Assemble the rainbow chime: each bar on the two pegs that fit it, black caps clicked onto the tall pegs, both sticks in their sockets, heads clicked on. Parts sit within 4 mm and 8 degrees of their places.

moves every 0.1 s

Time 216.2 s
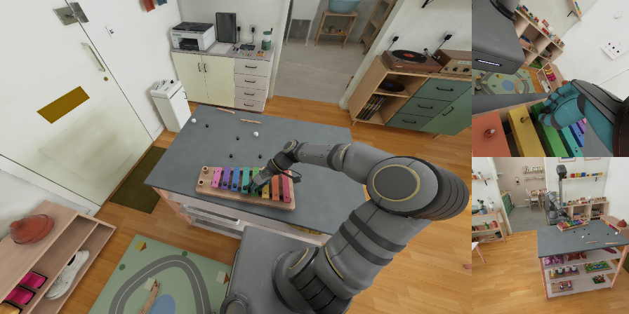C553 R519648319485599495408484465017t513525604i517554605m503555605e564558273 E515552

R498493499
R498491499
R498491499
R499493499
hold
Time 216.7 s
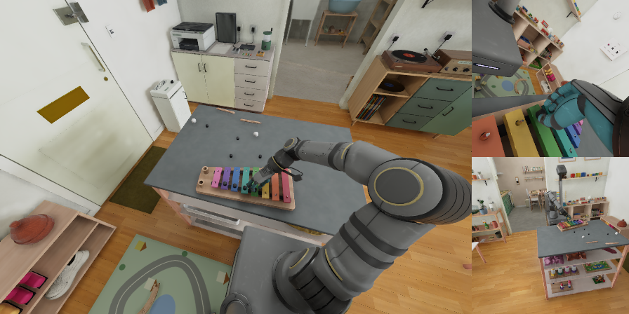C553 R519645319485599495408484465018t513524605i517554605m503555605e562556271 E515552

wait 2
Rt500502500m500498500
Rt500505500i500496500m500495500
Rt500505500m500495500
Rt500505500i500496500m500495500
Rt500504500i500496500m500496500
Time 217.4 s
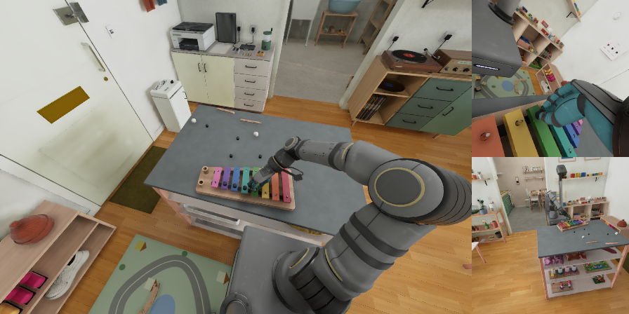C553 R519644319485599495408484465008t513529605i517551605m503549605e562556271 E515552

Ri500496500
Rt500506498i500497499m500498499
Rt500501500i500499500m500499500
Ri500499500
R498503499
R498506500
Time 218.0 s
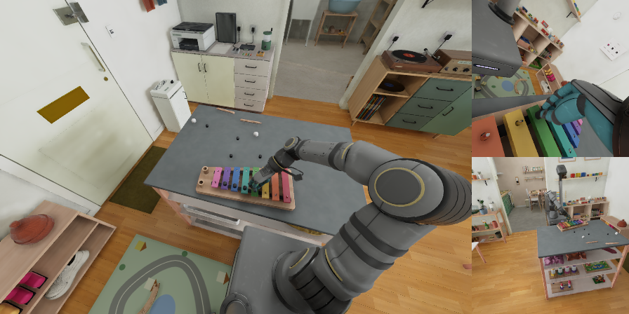C553 R519645319485599495408484465001t513533604i517546605m503546605e562556271 E515552

R498508500
R498509499
R499510499
R499511499
R499511499i500499500
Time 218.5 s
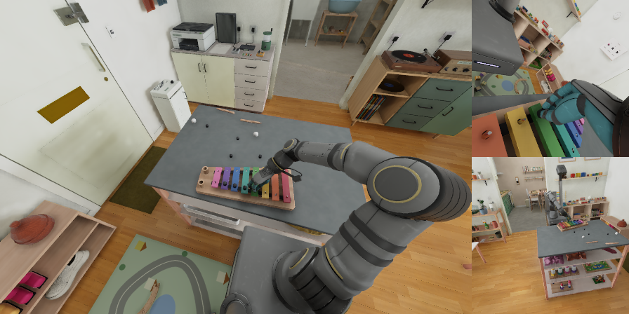C553 R519647320485599495408484465003t513533604i518548605m503549606e563558273 E515552

R499510499500500499500t500499500m500497498
Ri500498500m500496498
R498509499t500498501i500497500m501495498
Rt501501500i500497499m501496499
Rt501504499i500496499
R499503499t500502499i500498499m500499499
R498495499t500499500i500501500m499500500
